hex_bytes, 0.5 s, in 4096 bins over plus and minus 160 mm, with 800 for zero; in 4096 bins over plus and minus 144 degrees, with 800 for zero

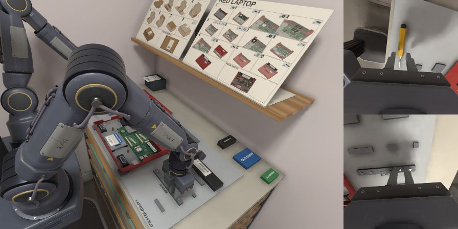R 68 593 401, 0 100 0, 59 0 -81, 18. L -383 564 869, 0 100 0, 72 0 69, 29. Base. Camera 620, 5 55 83, 100 -10 0

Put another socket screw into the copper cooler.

7FC7FD7FE8038007FFFCF800800800800800800BCC800800800
